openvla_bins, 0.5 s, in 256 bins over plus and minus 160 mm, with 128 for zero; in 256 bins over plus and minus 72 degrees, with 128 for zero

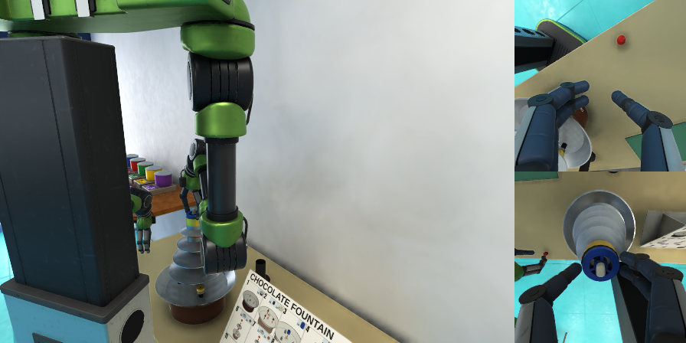R -223 141 1001, -1 96 27, 76 18 -63, 53, tips 0 -35 145, 12 35 147, -12 35 147. L -459 315 1183, 0 99 13, -15 -13 98, 31, tips 0 25 145, 12 -24 146, -12 -23 146. Base. Camera 810, 2 -96 -28

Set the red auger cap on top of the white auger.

174 81 150 126 129 135 122 128 127 128 128 129 128 128 128 128 80 186 151 139 115 126 62 128 128 128 128 128 128 128 128 128 128 128 128
